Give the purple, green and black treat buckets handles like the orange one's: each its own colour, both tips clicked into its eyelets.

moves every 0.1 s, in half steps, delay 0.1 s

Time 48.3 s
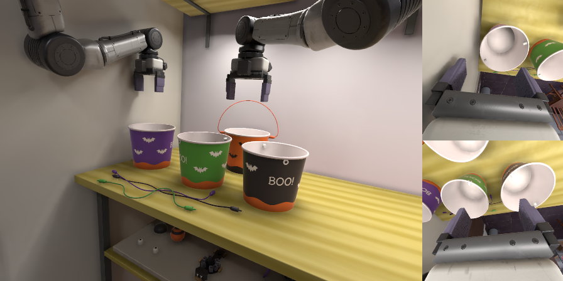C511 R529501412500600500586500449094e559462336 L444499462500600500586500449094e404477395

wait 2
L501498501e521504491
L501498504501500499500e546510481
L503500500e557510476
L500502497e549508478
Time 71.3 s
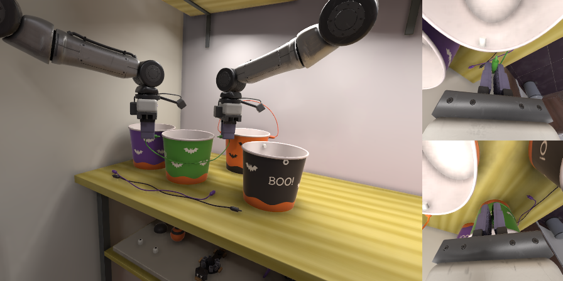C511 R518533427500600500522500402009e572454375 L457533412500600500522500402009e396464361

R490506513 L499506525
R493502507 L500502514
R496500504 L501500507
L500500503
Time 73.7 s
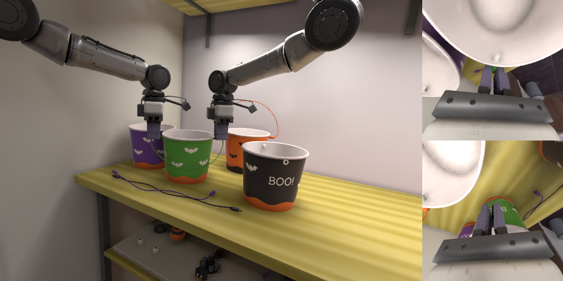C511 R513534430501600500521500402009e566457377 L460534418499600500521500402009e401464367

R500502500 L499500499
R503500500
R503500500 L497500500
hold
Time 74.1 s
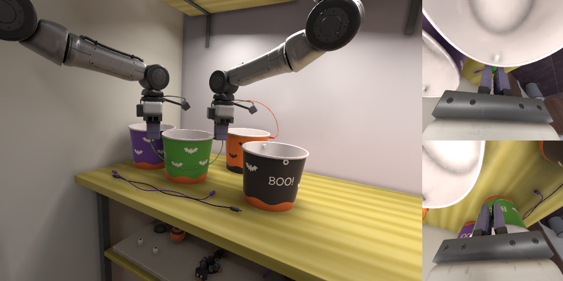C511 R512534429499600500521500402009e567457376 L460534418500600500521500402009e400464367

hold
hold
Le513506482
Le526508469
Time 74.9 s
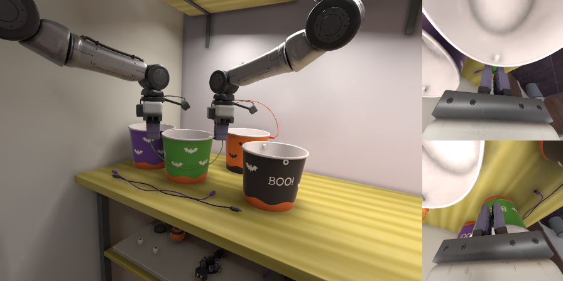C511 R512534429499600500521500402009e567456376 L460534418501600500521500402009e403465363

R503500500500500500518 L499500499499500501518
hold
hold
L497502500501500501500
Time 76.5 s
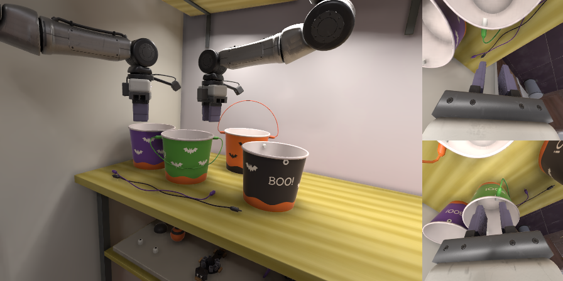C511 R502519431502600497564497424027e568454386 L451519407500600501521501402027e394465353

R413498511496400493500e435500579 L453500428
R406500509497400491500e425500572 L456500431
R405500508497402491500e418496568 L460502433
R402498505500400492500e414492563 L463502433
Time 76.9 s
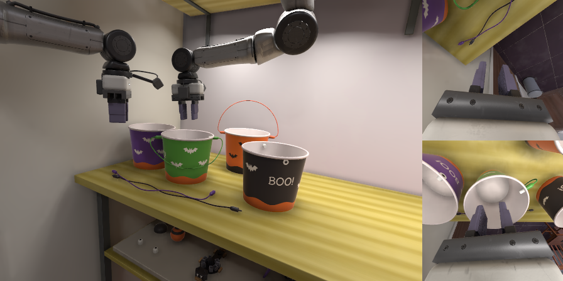C511 R483519433510600499598490485027e555454402 L442519392500600501521501402027e382462340

R398498503502400493500e411490558 L466500436
R394500499502402493500e407488550 L469500441
R393502498504404493500e403484543 L471500444
R397506496506410494500e407482533 L476500451
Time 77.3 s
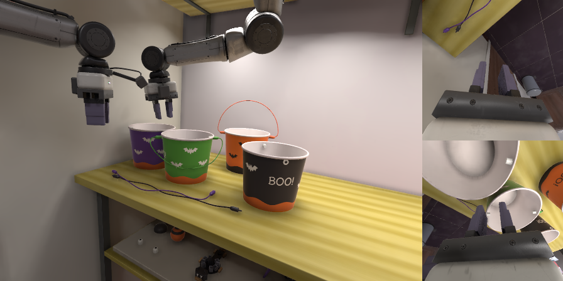C511 R462519433513599508583484553027e536452414 L435519379500600501521501402027e374457330

R407510495504418496500 L481500457499500501500
R428514494503436497500 L488500470
R451516495504456499500 L491500479
R472516497503476500500 L495500489
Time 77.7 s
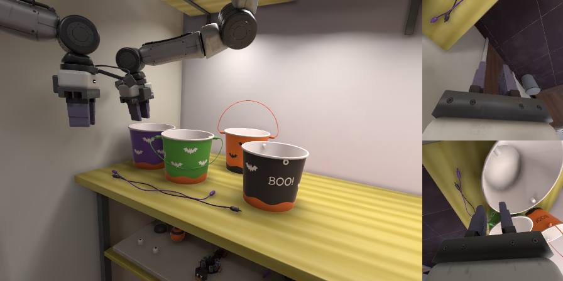C511 R444522432509598518544480587027e518449419 L432519371499600500521500402027e369453324

R489512500500490500500
R499506501
R501502499
hold
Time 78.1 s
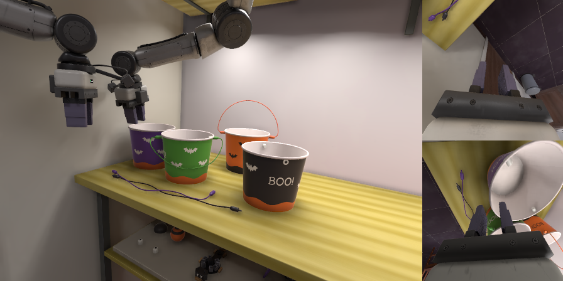C511 R442524432508598519538479590027e514449418 L431519370499600500521500402027e368452323

hold
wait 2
Re502514482
Re505526462
Re505532451
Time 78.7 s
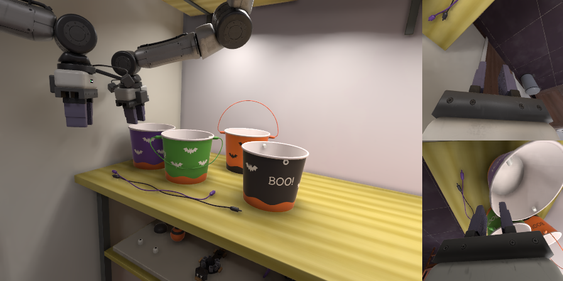C511 R442524432508598519538479590027e515450417 L431519370499600500521500402027e368452323

R500500500e501530449
Re498526449
Re497522453
hold
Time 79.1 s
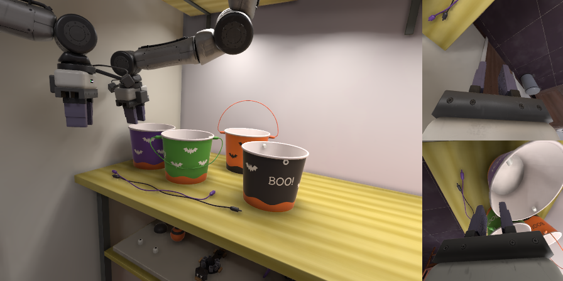C511 R442524432508598519538480590027e515456407 L431519370499600500521500402027e368452323

hold
hold
hold
R500502500
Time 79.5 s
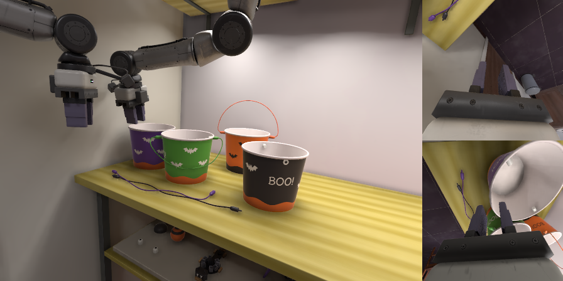C511 R442524432508598519538480590027e515457403 L431519370499600500521500402027e368452323

R501510501
R503522506
R504540510501500499500
R504552513
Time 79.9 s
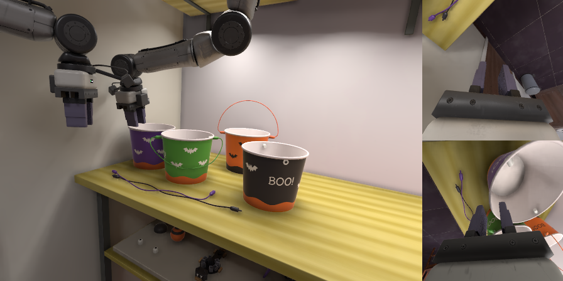C511 R442526432508598519538480590027e514457403 L431519370499600500521500402027e368452323

R503552511
R503542509
R503528506
R500514503
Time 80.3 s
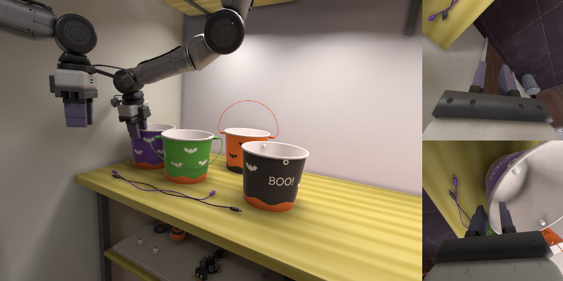C511 R443537435508598520538479590027e510457402 L431519370499600500521500402027e368452323

hold
hold
R500500500500500500497
hold
hold
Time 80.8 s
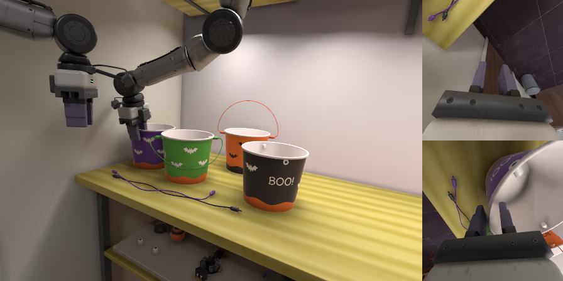C511 R443538435508598520538479590027e509457402 L431519370499600500521500402027e368452323

hold
R500500500500500500497
hold
R500500500500500500497
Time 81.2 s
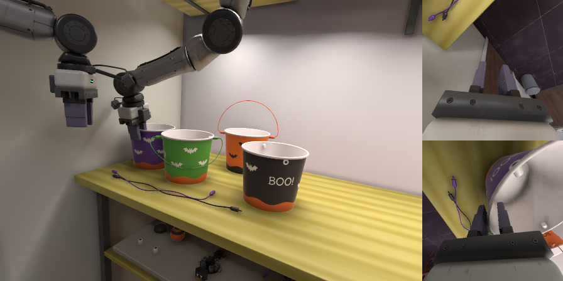C511 R443538435508598520538479590021e509457402 L431519370499600500521500402027e368452323

hold
R500500500500500500497
hold
R500500500500500500497
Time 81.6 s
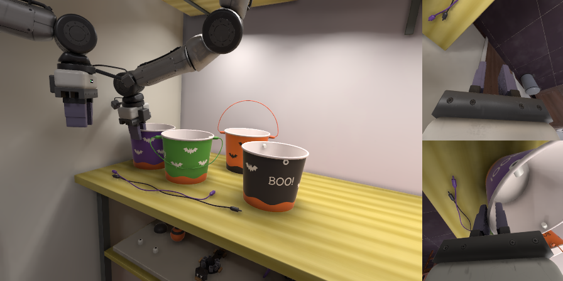C511 R443538435508598520538479590015e509457402 L431519370499600500521500402027e368452323

hold
R500500500500500500497
hold
R500500500500500500497
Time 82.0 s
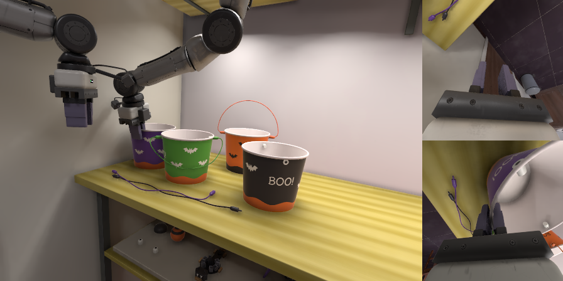C511 R443538435508598520538479590007e509457402 L431519370499600500521500402027e368452323

hold
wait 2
R504494502
R510488507500496500508
R526488522500486500500
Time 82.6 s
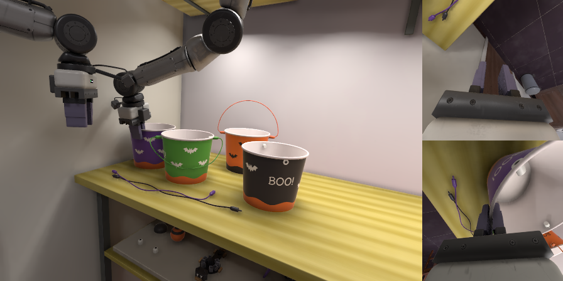C511 R443538435508598520538479590006e509457402 L431519370499600500521500402027e368452323

R542492538500474500500
R554496548500468500500
R555498552500466500500
R555500552500468500500
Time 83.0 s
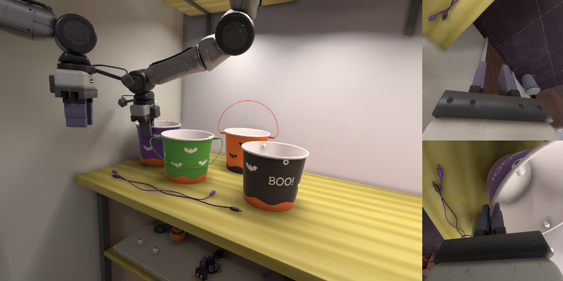C511 R451536442505598521523479595006e518456407 L431519370499600500521500402027e368452323

R555500552500468500500
R554500551500470500500
R550500549500472500500
R537506539500478500500
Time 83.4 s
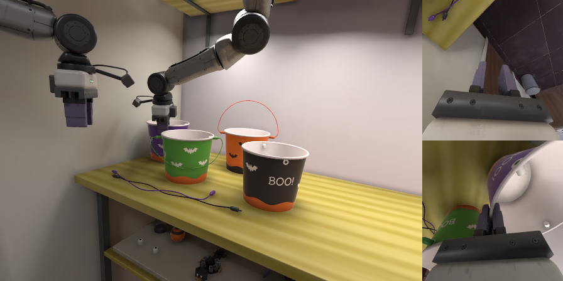C511 R462536452500598521501479598006e528453413 L431519370499600500521500402027e368452323

R528510529501484499500
R514512514501490499500
R504508504
R500504500
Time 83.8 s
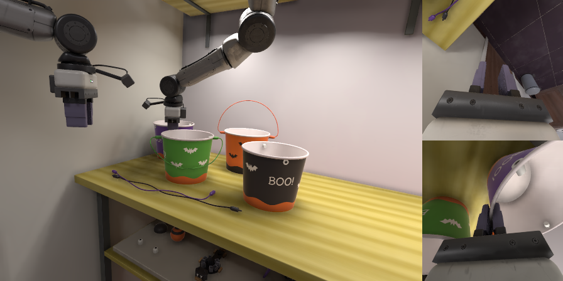C511 R468537459498598521489479597006e532451416 L431519370499600500521500402027e368452323

hold
hold
hold
Re498512480
Re494522465
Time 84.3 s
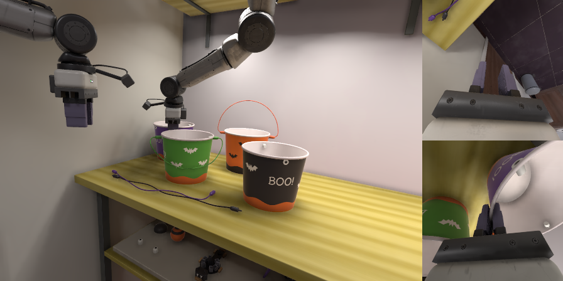C511 R468538459498598521488479597006e532451416 L431519370499600500521500402027e368452323

Re491524459
R500500500e490522460
Re487522460
Re487518463
